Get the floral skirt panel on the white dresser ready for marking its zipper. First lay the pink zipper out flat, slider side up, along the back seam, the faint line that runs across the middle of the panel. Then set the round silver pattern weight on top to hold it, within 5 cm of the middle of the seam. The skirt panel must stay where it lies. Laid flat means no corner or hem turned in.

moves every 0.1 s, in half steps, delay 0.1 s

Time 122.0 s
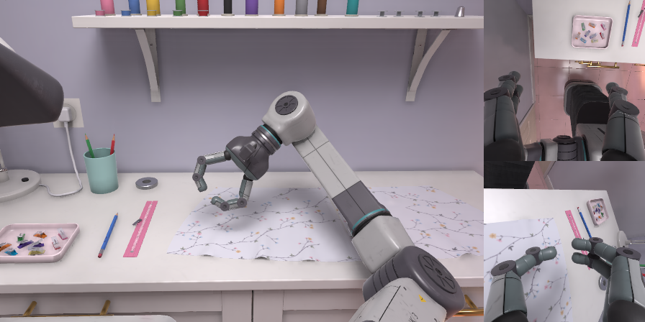C523 R478591417429564471430437534020t500481629i512518631m488518631e557597356 L373549370500598517600500502126t500575645i512426647m488426647e305541318

R398496497502496470500
R404498495504498466500e432444547
R416498496506500464500e436438539
R434500499510504466500e442438529
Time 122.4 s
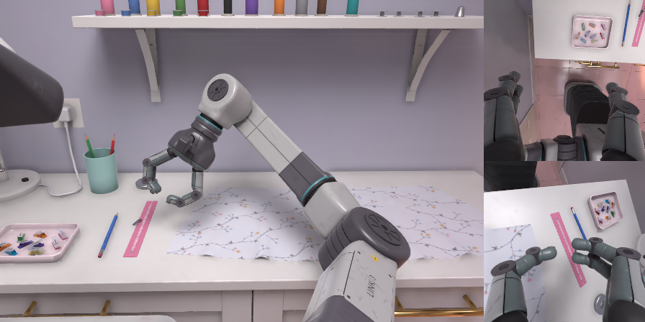C523 R456591416447579469416456531020t500481629i512518631m488518631e543587367 L373549370500598517600500502126t500575645i512426647m488426647e305541318

R448506501514506467500e453440520
R464510506516508469500e459452514
R476520509516510469500
R481524511517512471500
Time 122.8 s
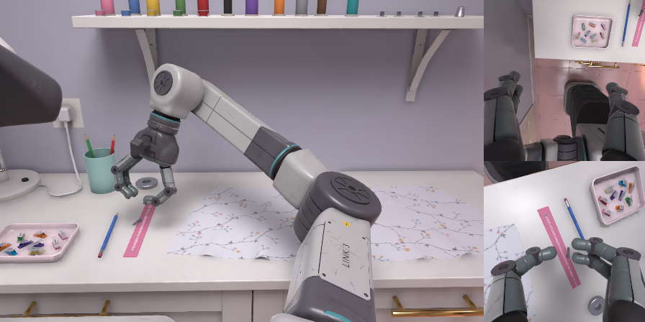C523 R446594418468592480409475532020t500481629i512518631m488518631e533574372 L373549370500598517600500502126t500575645i512426647m488426647e305541318

R485522511519512471500
R487520511519510473500
R490518509517508477500
R492516508513508481500
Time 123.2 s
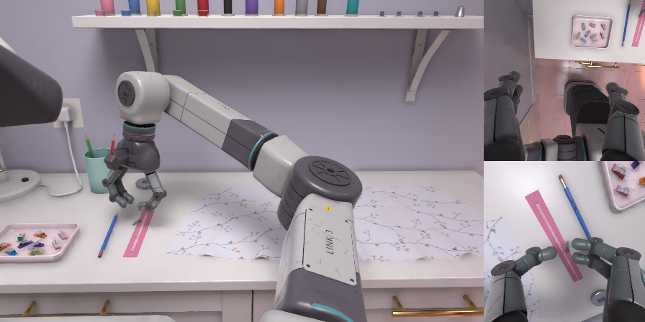C523 R443600421487599494408490537020t500481629i512518631m488518631e526569373 L372549370500598517600500502126t500575645i512426647m488426647e306541318

R494510506509506484500
R496506502506504490500
R500502500
R500498498502500498500
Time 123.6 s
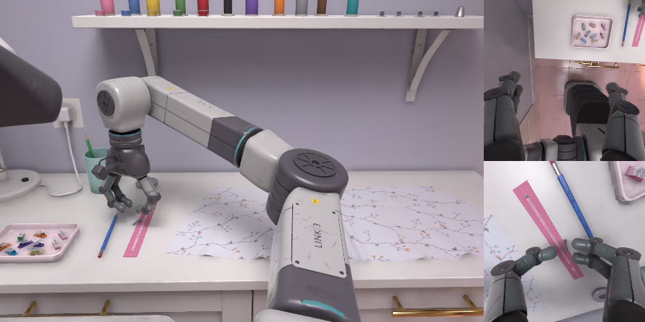C523 R442603423497600501409497541020t500481629i512518631m488518631e521566374 L372549370500598517600500502126t500575645i512426647m488426647e306541318

hold
R502496498500500500500
R502498498
R502498498
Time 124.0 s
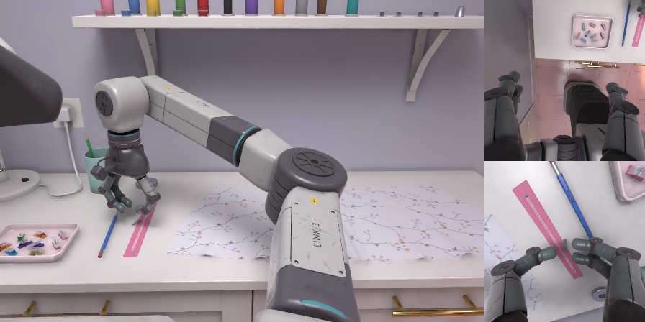C523 R442603423498600501409498541020t500481629i512518631m488518631e521566374 L372549370500598517600500502126t500575645i512426647m488426647e306541318

hold
hold
R502496496 L502494496
R504494496 L504492496
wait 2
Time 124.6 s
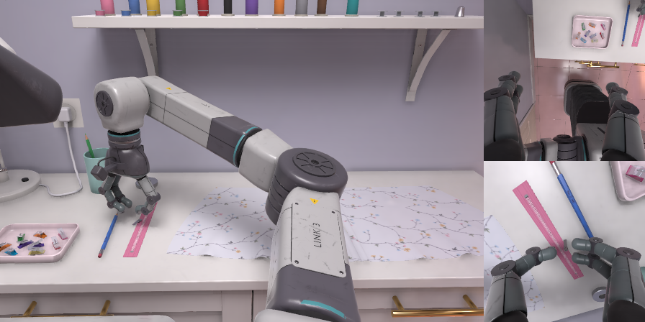C523 R442603423498600501409498541020t500481629i512518631m488518631e521566374 L373548370500598517600500502126t500575645i512426647m488426647e306541318

hold
hold
R502502500
R504506502500498500500
R504508504
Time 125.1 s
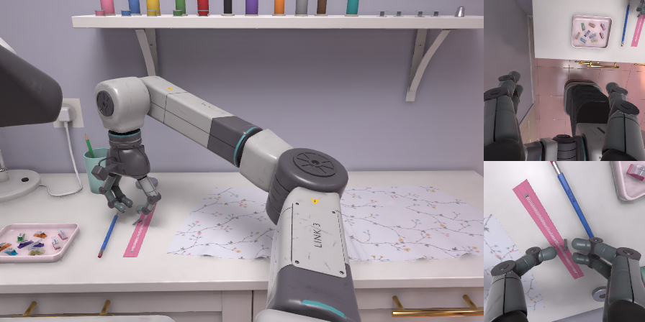C523 R442603423498600501409498540020t500481629i512518631m488518631e521566374 L373548370500598517600500502126t500575645i512426647m488426647e306541318

R504506504
R504506504500498500500
R504506504
R502506502500498500500
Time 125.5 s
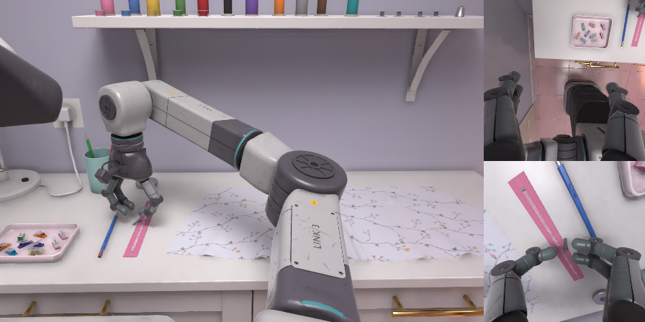C523 R443605425498600501408498539020t500481629i512518631m488518631e521567374 L373548370500598517600500502126t500575645i512426647m488426647e306541318

R502506502
R504506504500498500500
R504506502
R502508500
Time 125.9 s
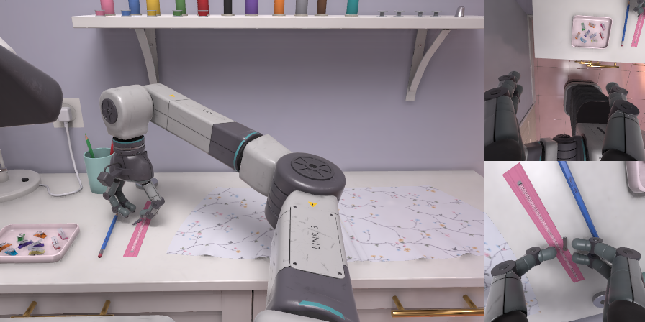C523 R443607426498600500407498538020t500481629i512518631m488518631e521568374 L373548370500598517600500502126t500575645i512426647m488426647e306541318

R502508500
R502506500
R502504498
R502504496
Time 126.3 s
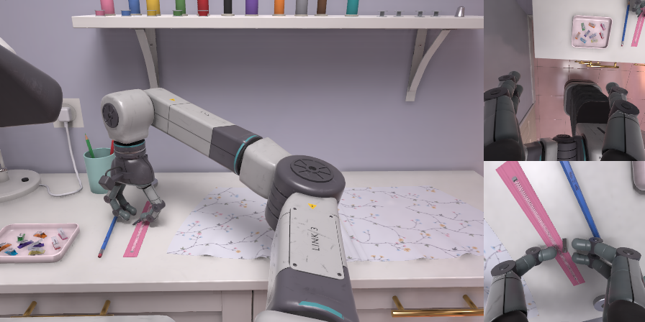C523 R443609426498600500407498538020t500481629i512518631m488518631e521569374 L373548370500598517600500502126t500575645i512426647m488426647e306541318

R502504498
R502502498
R502502498
R502504498
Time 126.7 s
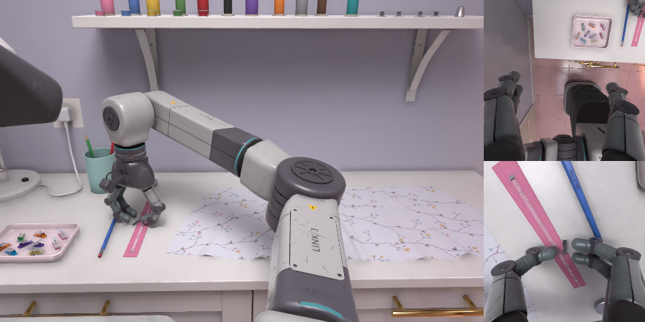C523 R443611426498600500407498538020t500481629i512518631m488518631e521569374 L373548370500598517600500502126t500575645i512426647m488426647e306541318

R502504498
R502504498
R502504498
R502504498
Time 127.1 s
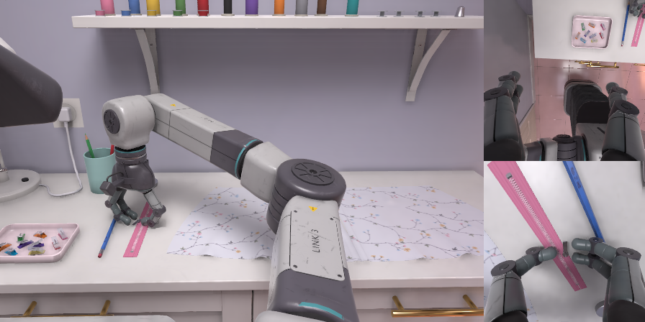C523 R443612426498600500407498538020t500481629i512518631m488518631e521570374 L373548370500598517600500502126t500575645i512426647m488426647e306541318

R502496498
hold
Rt500499501
hold
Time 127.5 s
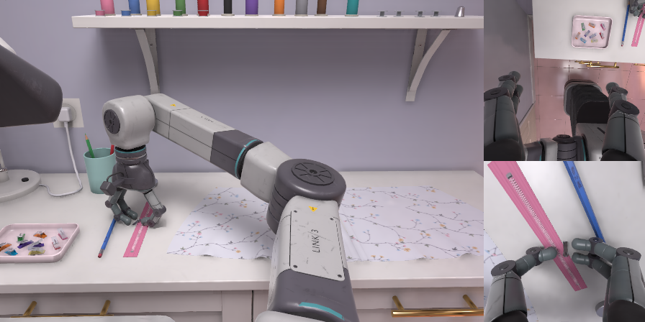C523 R443612426498600500407498538019t500481629i512518631m488518630e521570374 L373548370500599517600500502126t500575645i512426647m488426647e306541318

hold
hold
R500496498
hold
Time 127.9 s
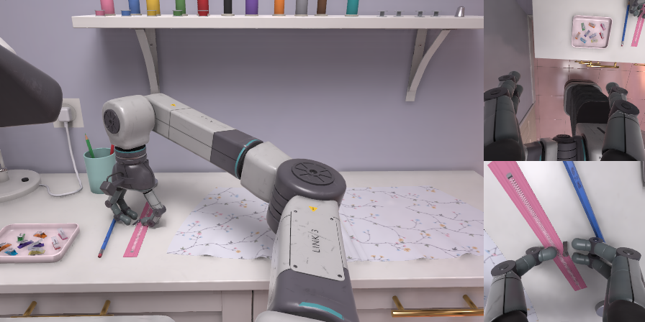C523 R443612426498600500407498538020t500481629i512518631m488518630e521570374 L373548370500598517600500502126t500575645i512426647m488426647e306541318

hold
hold
Rt500501500i500499500m500499500
Rt500505500i500495500m500495500
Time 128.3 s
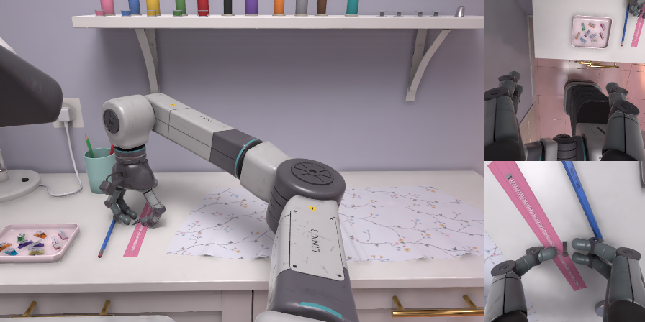C523 R443612426498600500407498538020t500481630i512518631m488518630e521570374 L373548370500598517600500502126t500575645i512426647m488426647e306541318

hold
Rt500505500i500495500m500495500
Rt500503500i500495500m500495500
Rt500503500i500495500m500495500
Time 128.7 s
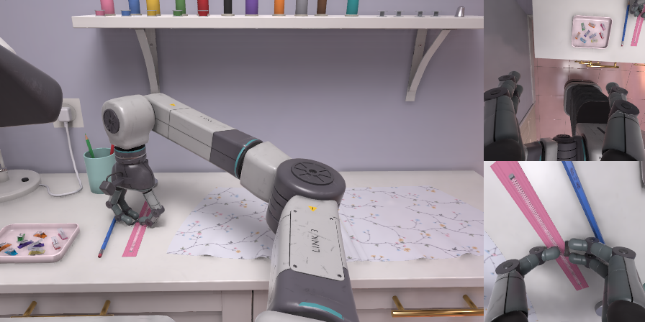C523 R443612426498600500407498538010t500486630i512513631m488513631e521570374 L373548370500598517600500502126t500575645i512426647m488426647e306541318

Rt500503500i500495500m500495500
Rt500504500i500495500m500495500
Rt500504500i500495500m500495500
Rt500499500i500495500m500500499
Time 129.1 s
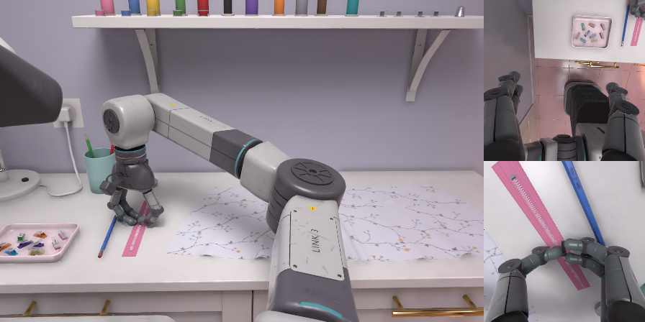C523 R443612426498600500407498538003t500488630i512508631m488508631e521570374 L373548370500598517600500502126t500575645i512426647m488426647e306541318

Rt500502498i500499499m500497498
Rt500504497i500498498m500496498
hold
R502494496
